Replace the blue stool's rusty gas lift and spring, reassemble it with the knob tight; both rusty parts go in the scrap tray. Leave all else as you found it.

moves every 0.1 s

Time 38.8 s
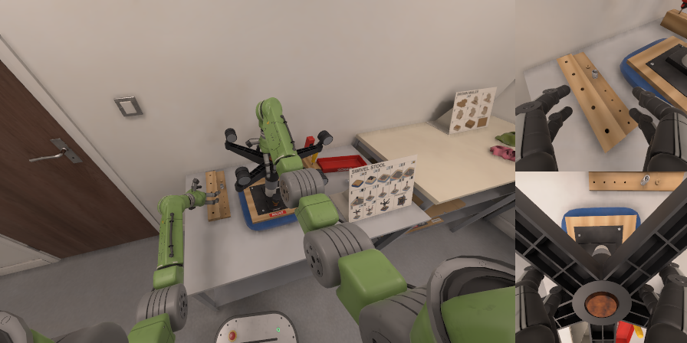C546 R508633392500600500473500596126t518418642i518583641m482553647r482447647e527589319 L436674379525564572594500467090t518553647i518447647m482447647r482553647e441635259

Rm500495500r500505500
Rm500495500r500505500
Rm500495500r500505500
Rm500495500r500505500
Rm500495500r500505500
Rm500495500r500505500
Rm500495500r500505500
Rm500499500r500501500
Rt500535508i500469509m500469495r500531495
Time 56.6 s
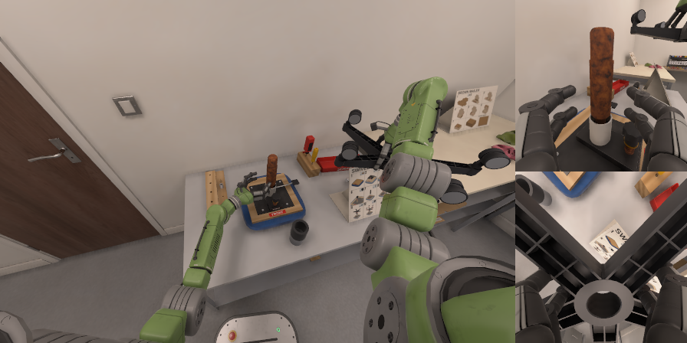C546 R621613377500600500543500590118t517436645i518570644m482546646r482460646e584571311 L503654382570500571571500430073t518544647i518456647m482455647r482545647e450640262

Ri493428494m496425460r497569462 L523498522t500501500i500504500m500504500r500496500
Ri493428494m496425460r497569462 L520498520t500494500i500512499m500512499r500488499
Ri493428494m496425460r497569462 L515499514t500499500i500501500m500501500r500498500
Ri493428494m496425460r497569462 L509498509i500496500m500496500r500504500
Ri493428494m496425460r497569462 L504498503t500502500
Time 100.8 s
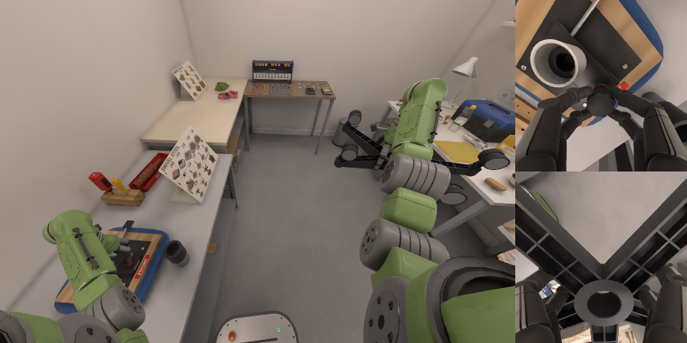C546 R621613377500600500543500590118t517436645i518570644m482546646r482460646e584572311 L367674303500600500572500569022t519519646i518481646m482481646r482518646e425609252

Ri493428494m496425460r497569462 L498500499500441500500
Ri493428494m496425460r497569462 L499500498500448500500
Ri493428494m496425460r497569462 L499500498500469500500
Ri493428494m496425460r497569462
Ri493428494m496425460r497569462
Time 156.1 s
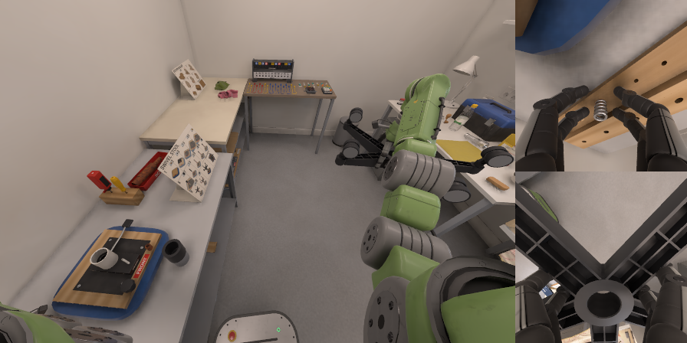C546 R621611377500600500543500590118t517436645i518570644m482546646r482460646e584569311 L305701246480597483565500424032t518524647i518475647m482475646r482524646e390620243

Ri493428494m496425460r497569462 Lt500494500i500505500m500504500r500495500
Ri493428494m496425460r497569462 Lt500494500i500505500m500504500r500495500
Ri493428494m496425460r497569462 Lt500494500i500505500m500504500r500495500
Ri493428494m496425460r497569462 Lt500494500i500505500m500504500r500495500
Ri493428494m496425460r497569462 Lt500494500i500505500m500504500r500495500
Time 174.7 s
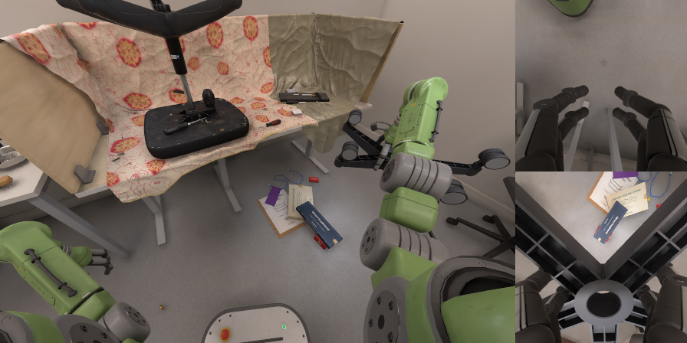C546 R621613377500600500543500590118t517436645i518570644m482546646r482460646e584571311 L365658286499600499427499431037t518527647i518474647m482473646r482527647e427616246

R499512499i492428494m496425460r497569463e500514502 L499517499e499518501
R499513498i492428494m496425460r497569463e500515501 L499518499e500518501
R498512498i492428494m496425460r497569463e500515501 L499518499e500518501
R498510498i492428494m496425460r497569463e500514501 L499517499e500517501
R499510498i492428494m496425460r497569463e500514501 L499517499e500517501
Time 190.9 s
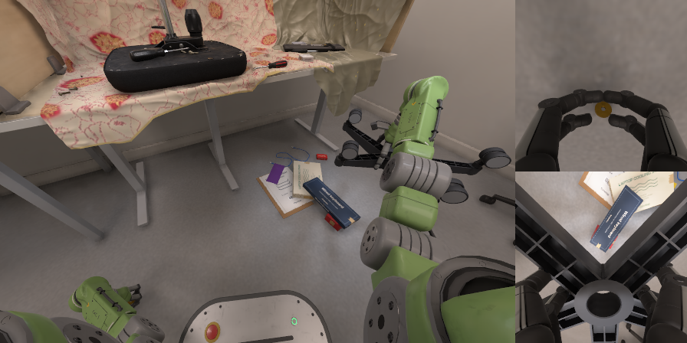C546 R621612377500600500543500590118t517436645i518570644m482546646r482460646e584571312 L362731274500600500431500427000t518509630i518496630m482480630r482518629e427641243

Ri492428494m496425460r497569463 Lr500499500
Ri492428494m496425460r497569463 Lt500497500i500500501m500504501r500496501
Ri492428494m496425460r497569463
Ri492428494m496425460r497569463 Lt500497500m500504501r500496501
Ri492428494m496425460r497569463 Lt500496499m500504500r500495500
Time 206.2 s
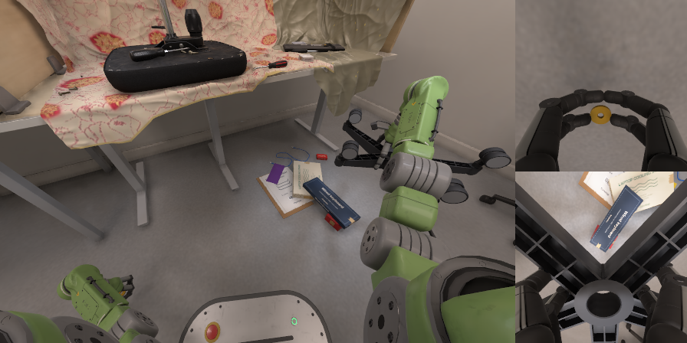C546 R621612377500600500543500590118t517436645i518570644m482546646r482460646e584571312 L357718280499600500434499425000t518510630i518497630m482479630r482521630e423637246

Ri492428494m496425460r497569463 L504452504500497499500
Ri492428494m496425460r497569463 L504452504500497499500
Ri492428494m496425460r497569463 L503451504500498499500
Ri492428494m496425460r497569463 L503451504500498499500
Ri492428494m496425460r497569463 L503451504500497499500
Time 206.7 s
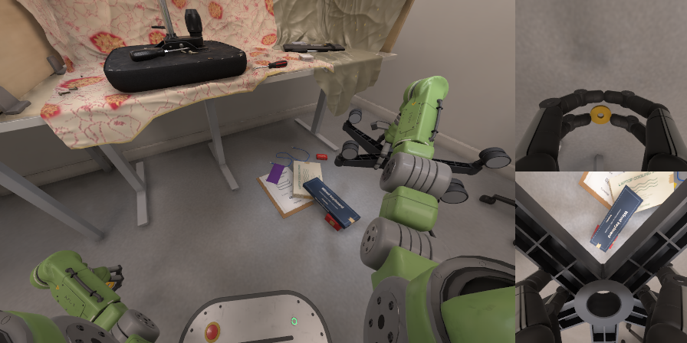C546 R621612377500600500543500590118t517436645i518570644m482546646r482460646e584571312 L359692282499600500438499422000t518510630i518497630m482479630r482521630e426631245

Ri492428494m496425460r497569463 L504451504500497499500
Ri492428494m496425460r497569463 L504451504500497499500
Ri492428494m496425460r497569463 L503452503500497499500
Ri492428494m496425460r497569463 L503453503500497499500
Ri492428494m496425460r497569463 L503457503
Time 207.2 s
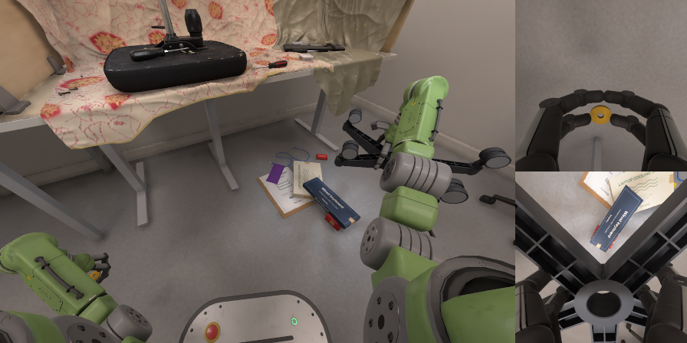C546 R621612377500600500543500590118t517436645i518570644m482546646r482460646e584571312 L361666284499600500442499419000t518510630i518497630m482479630r482521630e426621246

Ri492428494m496425460r497569463 L502467503500498499500
Ri492428494m496425460r497569463 L501479501
Ri492428494m496425460r497569463 L500490500
Ri492428494m496425460r497569463
Ri492428494m496425460r497569463 L499500500500500499500
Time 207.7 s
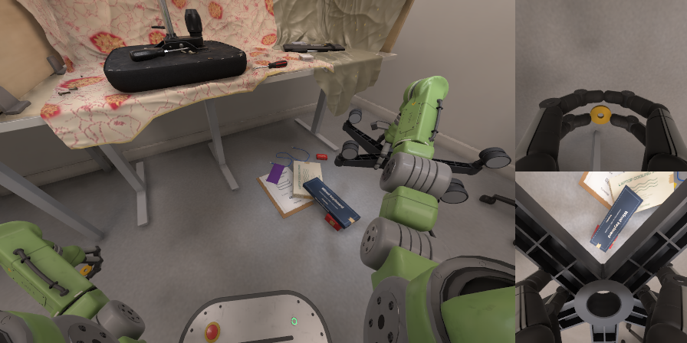C546 R621612377500600500543500590118t517436645i518570644m482546646r482460646e584571312 L362656285499600500443499418000t518510630i518497630m482479630r482521630e425615247

Ri492428494m496425460r497569463
Ri492428494m496425460r497569463
Ri492428494m496425460r497569463
Ri492428494m496425460r497569463
Ri492428494m496425460r497569463
Ri492428494m496425460r497569463
Ri492428494m496425460r497569463
Ri492428494m496425460r497569463
Ri492428494m496425460r497569463
Ri492428494m496425460r497569463
Ri492428494m496425460r497569463
Ri492428494m496425460r497569463
Ri492428494m496425460r497569463
Ri492428494m496425460r497569463
Ri492428494m496425460r497569463
Ri492428494m496425460r497569463
R499492499i492428494m496425460r497569463 L500499499
R499490499i492428494m496425460r497569463e500491501 L500496499e500499500
R499486499i492428494m496425460r497569463e500488501 L500493500t500499499e500495501
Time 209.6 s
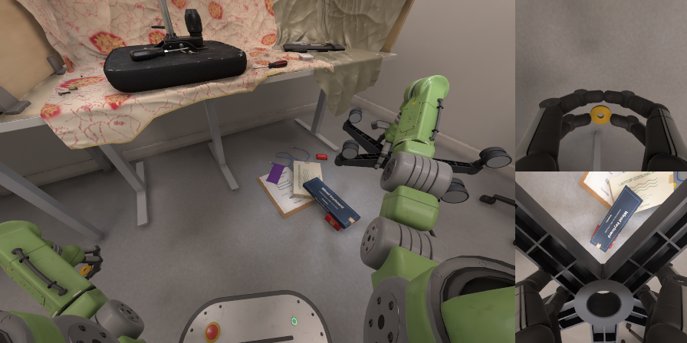C546 R621611377500600500543500590118t517436645i518570644m482546646r482460646e584570312 L362656285500600500443500418000t518510630i518497630m482479630r482521630e425614247

R500483499i492428494m496425460r497569463e500485500 L499489500e500490501
R500480499i492428494m496425460r497569463e500483501 L499486499e500486500
R499477498i492428494m496425460r497569463e500481501 L500483499e500484500
R499474498i492428494m496425460r497569463e500478501 L500480499e499482501
R499472499i492428494m496425460r497569463e500476501 L499478500e499480501
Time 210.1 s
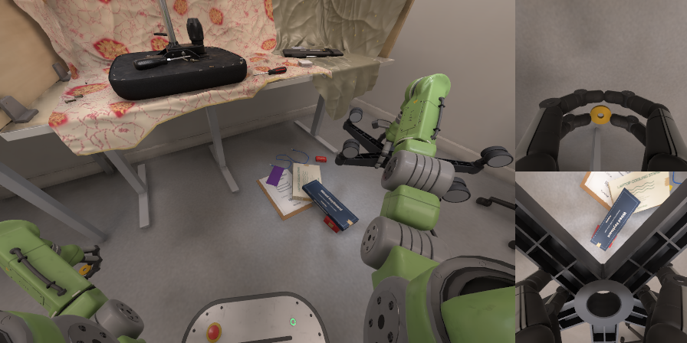C546 R621611377500600500543500590118t517436645i518570644m482546646r482460646e584569312 L362655285500600500443500418000t518510630i518497630m482479630r482521630e425614247

R499472499i492428494m496425460r497569463e500475502 L499478499e499479501
R499473499i492428494m496425460r497569463e500476501 L500479499e500479501
R499473499i492428494m496425460r497569463e500476501 L500479499e500479501
R499474499i492428494m496425460r497569463e500477501 L499480499e500480501
R499474499i492428494m496425460r497569463e500477501 L499480499e500480501
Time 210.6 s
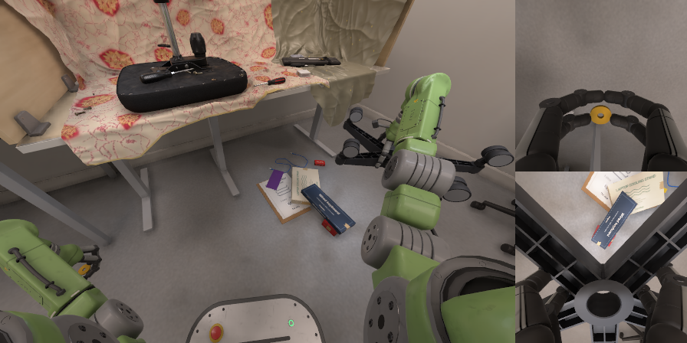C546 R621610377500600500543500590118t517436645i518570644m482546646r482460646e584568312 L362654285500600500443500418000t518510630i518497630m482479630r482521630e424613247

R499474499i492428494m496425460r497569463e500477501 L500480499e500480501
R499474498i492428494m496425460r497569463e500478501 L500481500e500480501
R499474498i492428494m496425460r497569463e500477501 L499481500t500498499e500480501
R499474499i492428494m496425460r497569463e500477501 L499481499e500480501
R499475499i492428494m496425460r497569463e500477501 L499481499e500481500
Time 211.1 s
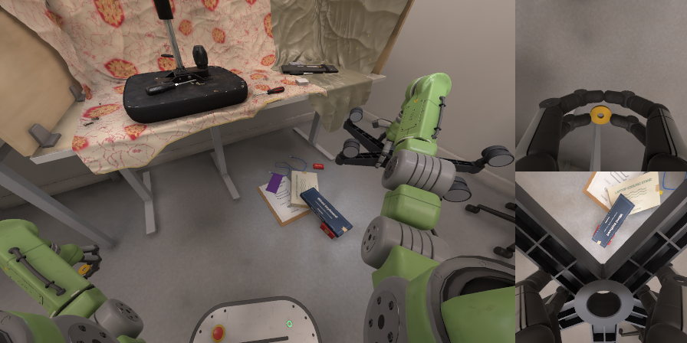C546 R621610377500600500543500590118t517436645i518570644m482546646r482460646e584567312 L362654285500600500443500418000t518510630i518497630m482479630r482521630e424613247

R499475499i492428494m496425460r497569463e500478501 L500481499e500481501
R499475498i492428494m496425460r497569463e500478501 L500480499e500481501
R499474498i492428494m496425460r497569463e500478501 L499480499e500481501
R499476498i492428494m496425460r497569463e500479501 L499482499e499482501
R498475499i492428494m496425460r497569463e500479502 L499482499e500482501
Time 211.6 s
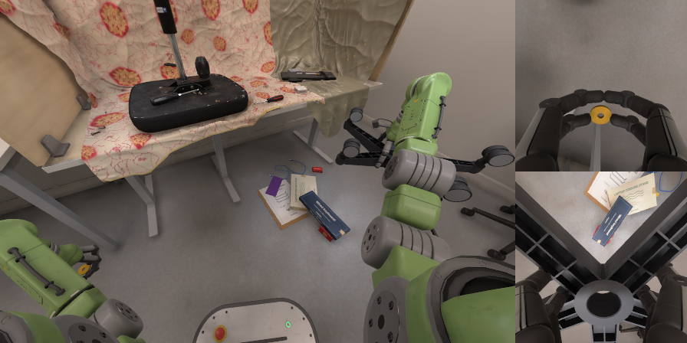C546 R621610377500600500543500590118t517436645i518570644m482546646r482460646e584567312 L362654285500600500443500418000t518510630i518497630m482479630r482521630e424613247

R498477499i492428494m496425460r497569463e500479501 L499483499e500482501
R499475499i492428494m496425460r497569463e500478501 L499482499e500481501
R499476498i492428494m496425460r497569463e500479501 L500482499e500482501
R499477498i492428494m496425460r497569463e500480501 L500483499e500483501
R499478498i492428494m496425460r497569463e500481501 L499484499e500484501
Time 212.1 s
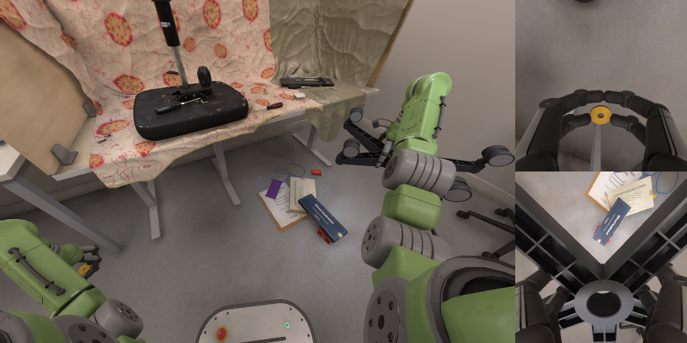C546 R621610377500600500543500590118t517436645i518570644m482546646r482460646e584568312 L362654285500600500443500418000t518510630i518497630m482479630r482521630e424614247

R499478499i492428494m496425460r497569463e500481502 L499484499e500484501
R499477499i492428494m496425460r497569463e500481501 L499484499e500484501
R498478498i492428494m496425460r497569463e500481501 L499484499e500484501
R498477498i492428494m496425460r497569463e500481501 L499484499e500484501
R498478498i492428494m496425460r497569463e500481501 L499484499e500484501
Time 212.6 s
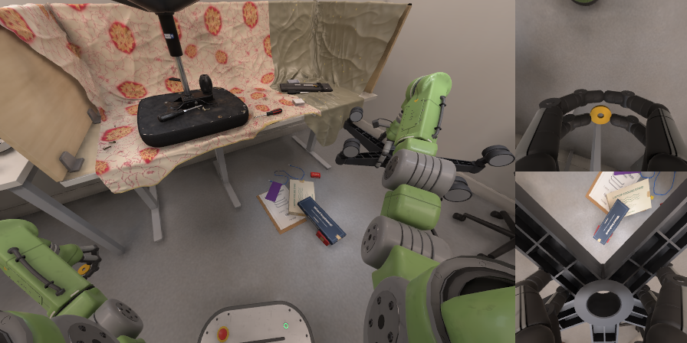C546 R621610377500600500543500590118t517436645i518570644m482546646r482460646e584568312 L362654285500600500443500418000t518510630i518497630m482479630r482521630e424613247

R499478499i492428494m496425460r497569463e500481501 L499484499e500484501
R499479499i492428494m496425460r497569463e500481501 L499484499e500484501
R499478498i492428494m496425460r497569463e500481501 L500484498e500484501
R499478498i492428494m496425460r497569463e500481501 L500485498e500485500
R499479498i492428494m496425460r497569463e500482501 L499485499e500485501
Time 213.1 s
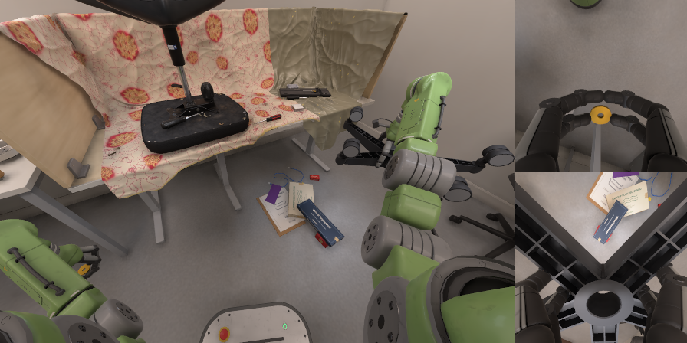C546 R621610377500600500543500590118t517436645i518570644m482546646r482460646e584568312 L362654285500600500443500418000t518510630i518497630m482479630r482521630e425614247

R498479498i492428494m496425460r497569463e500482501 L499485499e499485501
R498479498i492428494m496425460r497569463e500482501 L499485499e499485501
R498479498i492428494m496425460r497569463e500482502 L499485499e500485501
R499480498i492428494m496425460r497569463e500483502 L499486499e500485501
R499479499i492428494m496425460r497569463e500482502 L499485499e500485501
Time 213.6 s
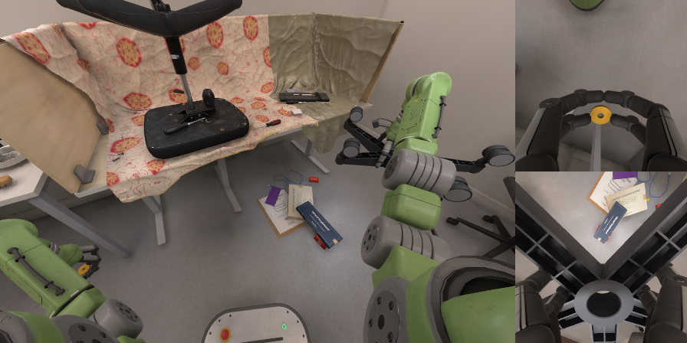C546 R621610377500600500543500590118t517436645i518570644m482546646r482460646e584568312 L362654285500600500443500418000t518510630i518497630m482479630r482521630e424613247

R499479499i492428494m496425460r497569463e500481501 L499485499e500485501
R498478498i492428494m496425460r497569463e500481501 L499484499e500484500
R498478498i492428494m496425460r497569463e500482501 L499484498e500484501
R499478498i492428494m496425460r497569463e500482501 L499484498e500484500
R499479498i492428494m496425460r497569463e500482501 L499485499e500485500
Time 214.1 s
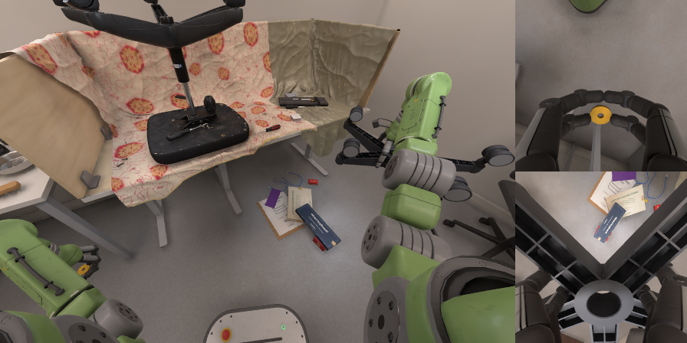C546 R621610377500600500543500590118t517436645i518570644m482546646r482460646e584568312 L362654285500600500443500418000t518510630i518497630m482479630r482521630e424613247

R498478498i492428494m496425460r497569463e500481501 L499485499e499485501
R498479498i492428494m496425460r497569463e499481501 L499486499e500486501
R498479498i492428494m496425460r497569463e500482501 L499485499e500485500
R499479498i492428494m496425460r497569463e500482502 L499485498e500485501
R499480498i492428494m496425460r497569463e500483502 L499485498e500485500
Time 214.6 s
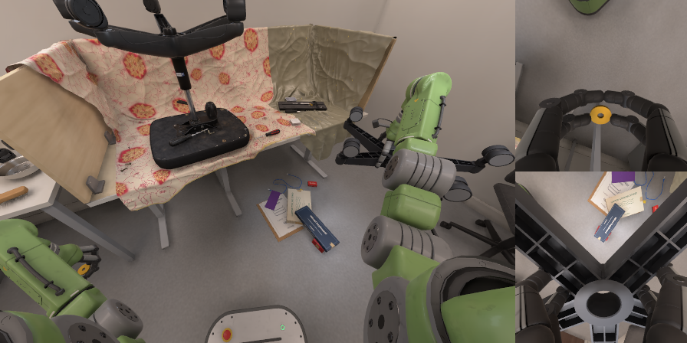C546 R621610377500600500543500590118t517436645i518570644m482546646r482460646e584567311 L362654285500600500443500418000t518510630i518497630m482479630r482521630e424613247

R499480498i492428494m496425460r497569463e499482501 L499486499e500486500
R498480498i492428494m496425460r497569463e499482501 L499486499e500486501
R498479498i492428494m496425460r497569463e499482501 L499486499e500486501
R498481498i492428494m496425460r497569463e500485501 L499488498e500487500
R499485498i492428494m496425460r497569463e500488501 L499491498e500490500
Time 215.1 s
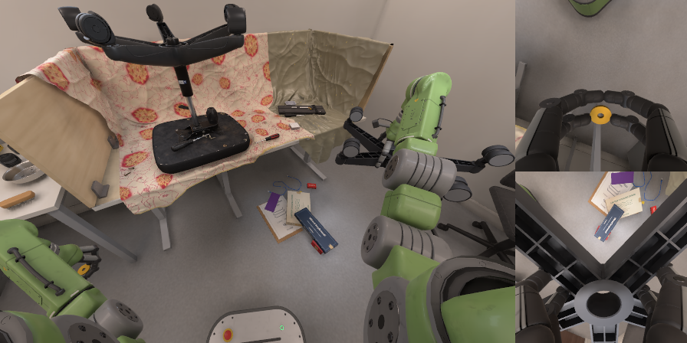C546 R621610377500600500543500590118t517436645i518570644m482546646r482460646e584568311 L362654285500600500443500418000t518510630i518497630m482479630r482521630e425613247

R499489498i492428494m496425460r497569463e500491501 L499495499e500493500
Ri492428494m496425460r497569463 Le499497501
Ri492428494m496425460r497569463e499496501 Le500499501
Ri492428494m496425460r497569463
Ri492428494m496425460r497569463
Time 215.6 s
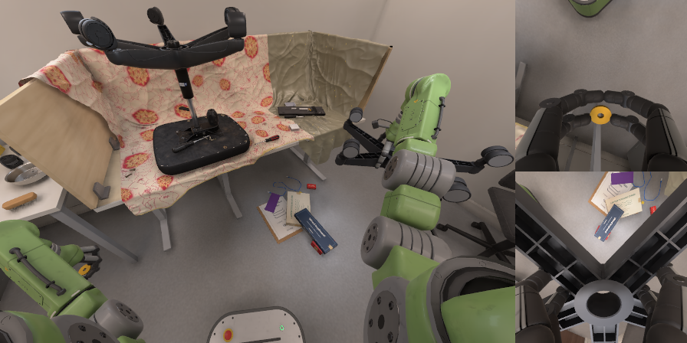C546 R621611377500600500543500590118t517436645i518570644m482546646r482460646e584568311 L362655285500600500443500418000t518510630i518497630m482479630r482521630e425613247

Ri492428494m496425460r497569463
Ri492428494m496425460r497569463
Ri492428494m496425460r497569463
Ri492428494m496425460r497569463
Ri492428494m496425460r497569463
R498493498i492428494m496425460r497569463 L499499498
R498489498i492428494m496425460r497569463e500492501 L499495498e500495501
R498484498i492428494m496425460r497569463e500487501 L499490499e499490501
R499477498i492428494m496425460r497569463e500481501 L499484499e499484501
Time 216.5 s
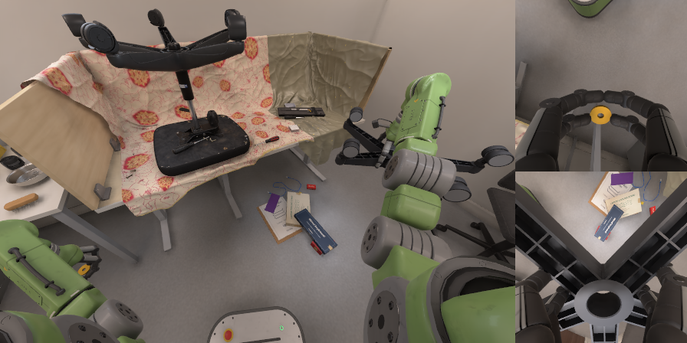C546 R621610377500600500543500590118t517436645i518570644m482546646r482460646e584569311 L362654285500600500443499418000t518510630i518497630m482479630r482521630e425614247

R499473497i492428494m496425460r497569463e500476501 L499479498e499480501
R498467497i492428494m496425460r497569463e500471502 L499474498e499475501
R498467498i492428494m496425460r497569463e500471502 L499474499e499474501
R498468498i492428494m496425460r497569463e500472502 L499475499e499475501
R498470498i492428494m496425460r497569463e500473502 L499476499e499476501
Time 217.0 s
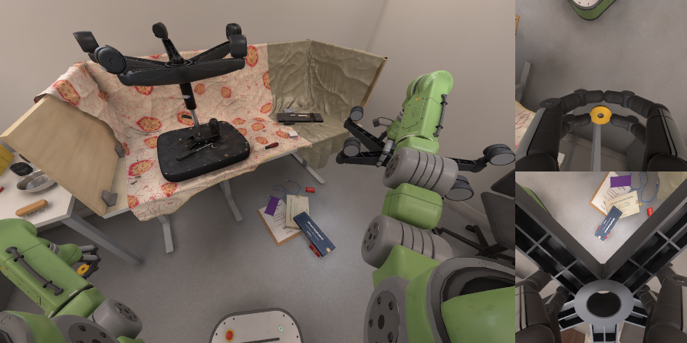C546 R621609377500600500543500590118t517436645i518570644m482546646r482460646e584567311 L362653285500600500443500418000t518510630i518497630m482479630r482521630e424612247

R498472498i492428494m496425460r497569463e500474501 L499477499e499477501
R498472498i492428494m496425460r497569463e500474502 L499478498e499477501
R498472497i492428494m496425460r497569463e500475501 L499478498e499478501
R499472497i492428494m496425460r497569463e500475502 L498478498e499478501
R499472498i492428494m496425460r497569463e500475502 L498478498e499478501
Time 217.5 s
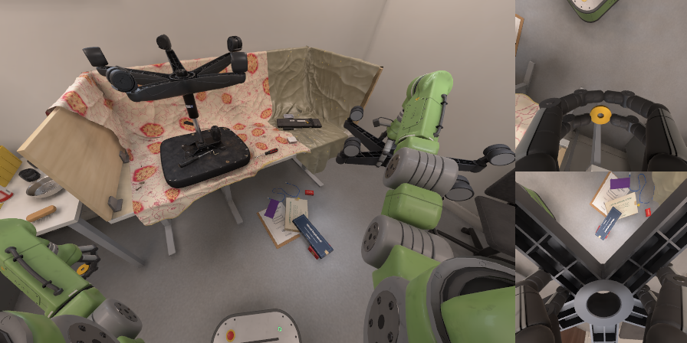C546 R621609377500600500543500590118t517436645i518570644m482546646r482460646e584568311 L361653285500600500443500418000t518510630i518497630m482479630r482521630e424614247

R498472498i492428494m496425460r497569463e500475502 L499478498e500478501
R498473498i492428494m496425460r497569463e500476502 L499479499e500479501
R498474497i492428494m496425460r497569463e500476502 L499479499e499479501
R498473498i492428494m496425460r497569463e500475501 L499479498e499479501
R498473498i492428494m496425460r497569463e500476502 L499480498e500479501
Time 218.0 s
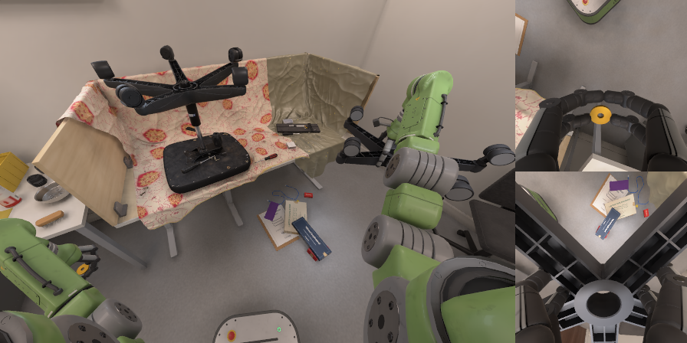C546 R621609377500600500543500590118t517436645i518570644m482546646r482460646e584568311 L362653285500600500443500418000t518510630i518497630m482479630r482521630e424613247

R498473497i492428494m496425460r497569463e500477502 L498480498e500479501
R498475497i492428494m496425460r497569463e500478501 L498481498e499480501
R498480497i492428494m496425460r497569463e500481501 L499485498e500483500
R498485498i492428494m496425460r497569463e499486501 L499491498e501489500
Ri492428494m496425460r497569463 Le500496501
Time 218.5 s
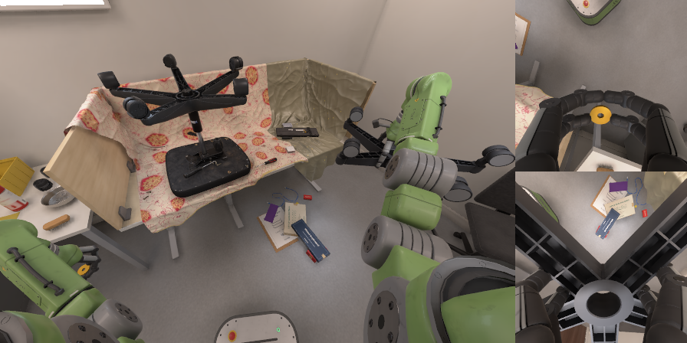C546 R621610377500600500543500590118t517436645i518570644m482546646r482460646e584568311 L362654285500600500443500418000t518510630i518497630m482479630r482521630e425612247

Ri492428494m496425460r497569463e500496501 Le500499501
Ri492428494m496425460r497569463
Ri492428494m496425460r497569463
Ri492428494m496425460r497569463
Ri492428494m496425460r497569463
Ri492428494m496425460r497569463
Ri492428494m496425460r497569463
Ri492428494m496425460r497569463 L499500499
Ri492428494m496425460r497569463
Ri492428494m496425460r497569463
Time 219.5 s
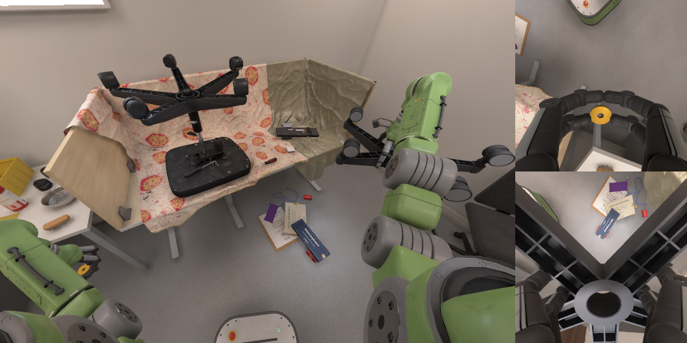C546 R621610377500600500543500590118t517436645i518570644m482546646r482460646e584568311 L362654285500600500443500418000t518510630i518497630m482479630r482521630e425612246

Ri492428494m496425460r497569463
Ri492428494m496425460r497569463
Ri492428494m496425460r497569463
Ri492428494m496425460r497569463
Ri492428494m496425460r497569463
Ri492428494m496425460r497569463
Ri492428494m496425460r497569463
Ri492428494m496425460r497569463
Ri492428494m496425460r497569463
Ri492428494m496425460r497569463
Ri492428494m496425460r497569463
Ri492428494m496425460r497569463
Ri492428494m496425460r497569463
Ri492428494m496425460r497569463
Ri492428494m496425460r497569463
Ri492428494m496425460r497569463 Lt500499499 B499500502
Ri492428494m496425460r497569463 B497500506
Ri492428494m496425460r497569463 B495501512
Ri492428494m496425460r497569463 B492501517
Ri492428494m496425460r497569463 Lt500499500 B489502523
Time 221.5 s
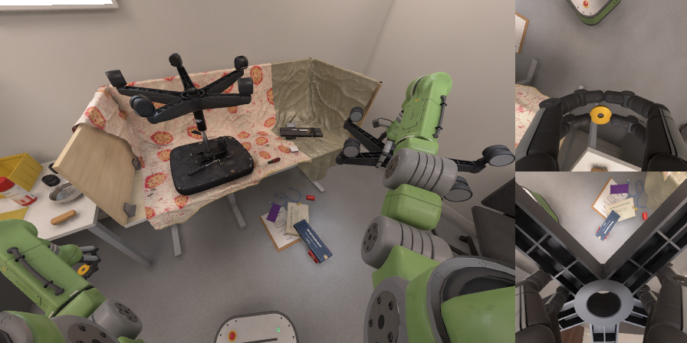C546 R621610376500600500543500590118t517436645i518570644m482546646r482460646e583567311 L361654285500600499443499418000t518510630i518497630m482479630r482521630e424612245

R497493496i492428494m496425460r497569463 B486502528
Ri492428494m496425460r497569463 B485502533
Ri492428494m496425460r497569463 Lt500498499 B482502538
Ri492428494m496425460r497569463 B480503544
Ri492428494m496425460r497569463 B478503548
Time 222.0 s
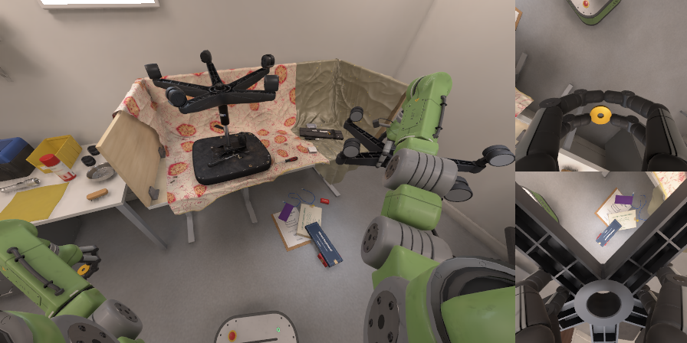C546 R621610376500600500543500590118t517436645i518570644m482546646r482460646e584568311 L362654285500600499443499418000t518510630i518497630m482479630r482521630e424612246

Ri492428494m496425460r497569463 B476503552
Ri492428494m496425460r497569463 B473503557
Ri492428494m496425460r497569463 B471503561
Ri492428494m496425460r497569463 B470503565
Ri492428494m496425460r497569463 B468503568
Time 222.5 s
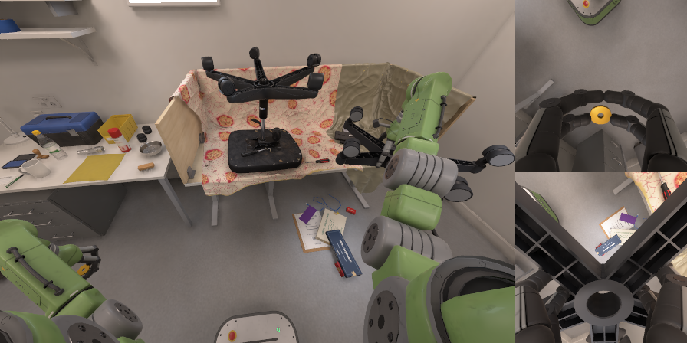C546 R621610376500600500543500590118t517436645i518570644m482546646r482460646e584568311 L362654285500600500443500418000t518510630i518497630m482479630r482521630e425612246

Ri492428494m496425460r497569463 B467503572
Ri492428494m496425460r497569463 B465503575
Ri492428494m496425460r497569463 B464503578
Ri492428494m496425460r497569463 B463503580
Ri492428494m496425460r497569463 B461503583
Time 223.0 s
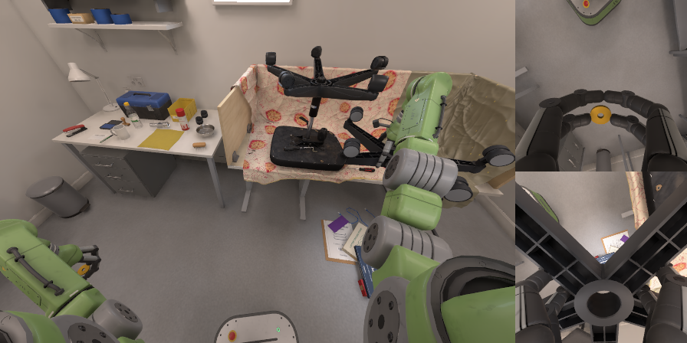C546 R621610376500600500543500590118t517436645i518570644m482546646r482460646e581567311 L362654285500600500443500418000t518510630i518497630m482479630r482521630e424612242

Ri492428494m496425460r497569463 B460503584
Ri492428494m496425460r497569463 B460504586
Ri492428494m496425460r497569463 B460504587
Ri492428494m496425460r497569463 B459503589
Rt502561493i500418489m500428459r500567460 B459503588
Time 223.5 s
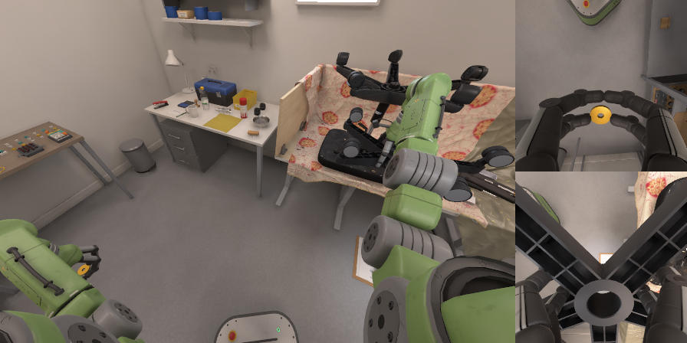C546 R621610376500600500543500590118t517436645i518570644m482546646r482460646e585567311 L362654285500600500443500418000t518510630i518497630m482479630r482521630e425612246

B458503589
B458503589
B459503589
B459504588
B460504586
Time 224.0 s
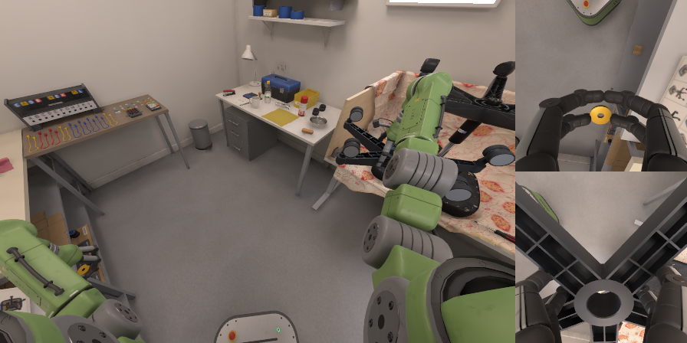C546 R621609377500600500543500590118t517436645i518570644m482545646r482460646e581568312 L362654285500600500443500418000t518510630i518497630m482479630r482521630e424612242

B460503585
B461503583
B462503581
B464503579
B465503577
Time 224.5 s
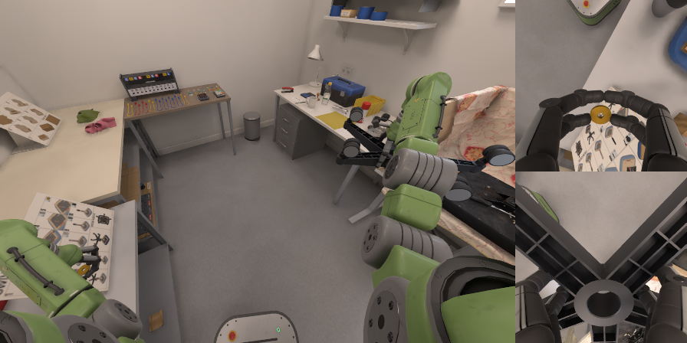C546 R621609377500600500543500590118t517436645i518570644m482545646r482460646e584568311 L362654285500600500443500418000t518510630i518497630m482479630r482521630e425612247

B466503573
B467503570
B469503566
B471504562
B473503558
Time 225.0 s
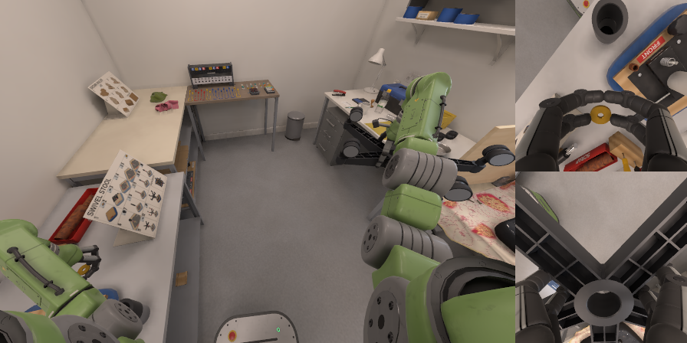C546 R621609377500600500543500590118t517436645i518570644m482545646r482460646e584568311 L362654285500600500443500418000t518510630i518497630m482479630r482521630e425612247

B475503554
B477502550
B479503545
B481502540
B484502535
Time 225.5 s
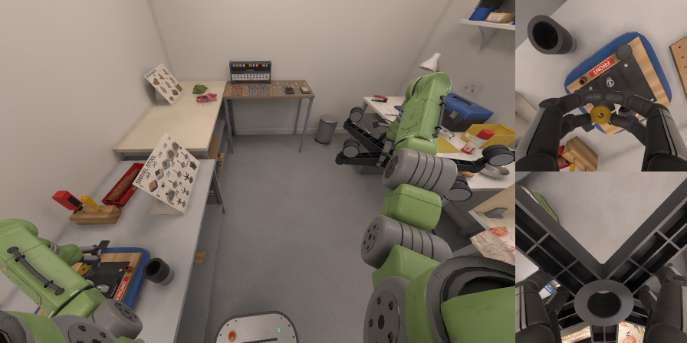C546 R621610377500600500543500590118t517436645i518570644m482545646r482460646e583568311 L362654285500600500443500418000t518510630i518497630m482479630r482521630e424612245

B486502530
B489502525
B491501519
B494501514
B496501508
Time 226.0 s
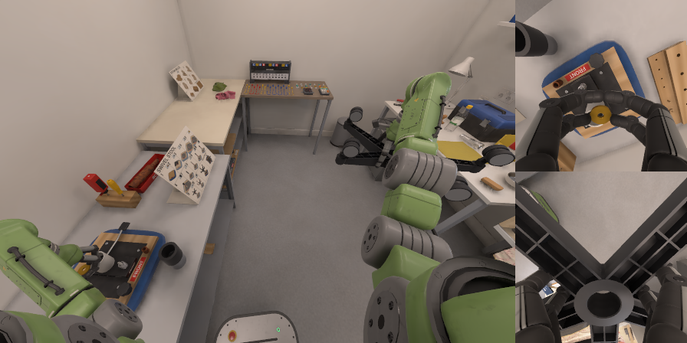C546 R621610377500600500543500590118t517436645i518570644m482545646r482460646e584568311 L362654285500600500443500418000t518510630i518497630m482479630r482521630e425612247

hold
hold
hold
hold
hold
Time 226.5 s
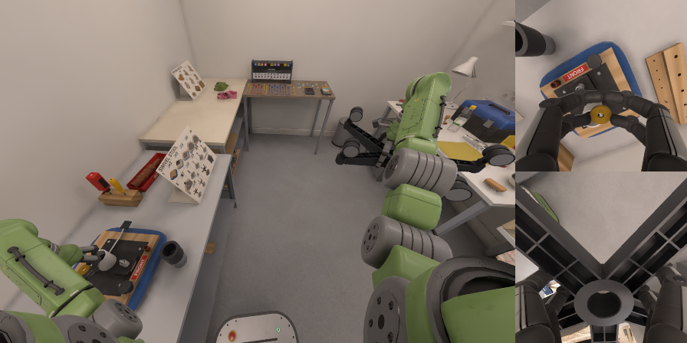C546 R621610377500600500543500590118t517436645i518570644m482545646r482460646e584568311 L362654285500600500443500418000t518510630i518497630m482479630r482521630e425612246

hold
hold
hold
hold
hold
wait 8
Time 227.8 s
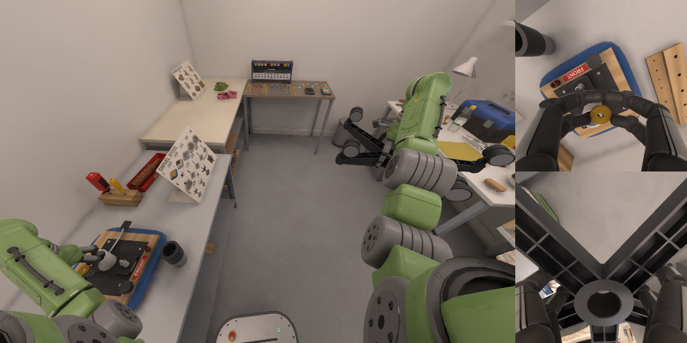C546 R621610377500600500543500590118t517436645i518570644m482545646r482460646e584568311 L362654285500600500443500418000t518510630i518497630m482479630r482521630e425612246

hold
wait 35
L501506504
L504514510
L507523518
L509529523
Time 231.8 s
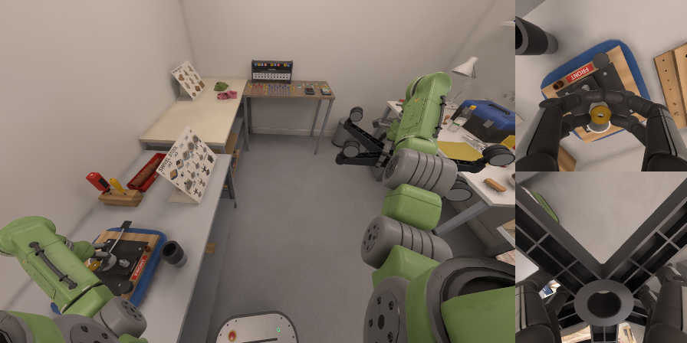C546 R621610377500600500543500590118t517436645i518570644m482545646r482460646e584568311 L364661291500600499444499417000t518510630i518497630m482479630r482521630e425615248

L510533523
L508532520
R498494497 L506527513
L503519507
L501510501501501500500
